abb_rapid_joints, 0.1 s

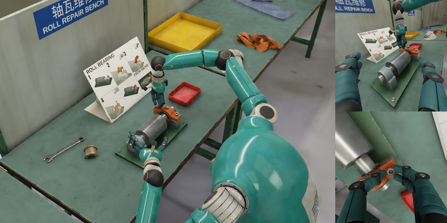R joints -50 141 75 78 -68 82 -111, 551 -337 116, 0 0 -100, 74 -67 1, 15, tips 0 -19 145, 12 13 146, -12 13 147. L joints 56 50 -30 138 37 -37 104, 458 -25 195, 50 -87 -7, -85 -47 -23, 126, tips 0 75 145, 12 -74 147, -12 -74 147. Torso joints 392. Base. Camera -19 957 1258, 28 -71 -65, -92 -39 2
T_ROB_R: MoveAbsJ [-50.1,141.0,74.9,77.7,-67.6,82.4,-111.1], vmax, fine, tool0;
T_ROB_R: g_MoveTo 15.0;
T_ROB_R: Set_thumb [0.0,-19.1,145.3];
T_ROB_R: Set_index [11.5,12.9,146.1];
T_ROB_R: Set_middle [-11.5,13.1,146.5];
T_ROB_L: MoveAbsJ [56.0,49.9,-29.5,138.0,37.0,-36.6,104.4], vmax, fine, tool0;
T_ROB_L: g_MoveTo 126.1;
T_ROB_L: Set_thumb [0.0,75.2,145.4];
T_ROB_L: Set_index [11.5,-74.1,146.5];
T_ROB_L: Set_middle [-11.5,-74.1,146.5];
Set_torso [392.2];
Set_base [0.0,0.0,0.0];

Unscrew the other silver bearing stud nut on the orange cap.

T_ROB_R: MoveAbsJ [-48.7,141.2,73.0,77.7,-66.7,82.1,-82.5], vmax, fine, tool0;
T_ROB_R: g_MoveTo 18.4;
T_ROB_R: Set_thumb [0.0,-18.5,145.3];
T_ROB_R: Set_index [11.5,17.1,146.2];
T_ROB_R: Set_middle [-11.5,17.3,146.6];
T_ROB_L: MoveAbsJ [56.2,50.0,-29.4,138.1,37.1,-36.8,104.5], vmax, fine, tool0;
Set_torso [391.1];
Set_base [-0.1,-0.1,0.0];
